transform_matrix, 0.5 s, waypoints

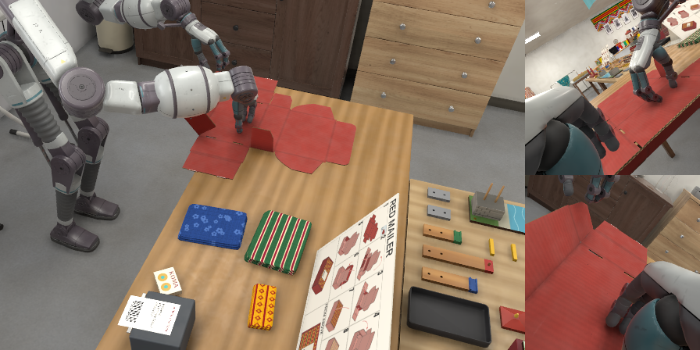R 732 -33 23, 0 0 -100, 3 100 0, 44, tips 22 24 153, 30 88 154, 6 89 154. L 552 188 81, 36 -13 -92, -88 29 -38, 44, tips 22 -26 153, 30 -89 154, 6 -90 154. Base. Camera 1075 -1407 1050, -14 73 -66, 97 25 8
right matrix: -1.000 0.029 -0.003 0.732 0.029 1.000 -0.002 -0.033 0.002 -0.002 -1.000 0.023; gripper: 0.044; thumb: 0.022 0.024 0.153; index: 0.030 0.088 0.154; middle: 0.006 0.089 0.154
left matrix: -0.312 -0.880 0.359 0.552 -0.950 0.285 -0.126 0.188 0.009 -0.380 -0.925 0.081; gripper: 0.044; thumb: 0.022 -0.026 0.153; index: 0.030 -0.089 0.154; middle: 0.006 -0.090 0.154
base: 0.000 0.000 0.000

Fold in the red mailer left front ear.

right matrix: -1.000 0.028 -0.003 0.732 0.028 1.000 0.005 -0.035 0.003 0.005 -1.000 0.000; gripper: 0.028; thumb: 0.022 0.034 0.152; index: 0.030 0.084 0.154; middle: 0.006 0.086 0.154
left matrix: -0.312 -0.880 0.358 0.584 -0.950 0.285 -0.126 0.184 0.009 -0.379 -0.925 0.051; middle: 0.006 -0.089 0.154
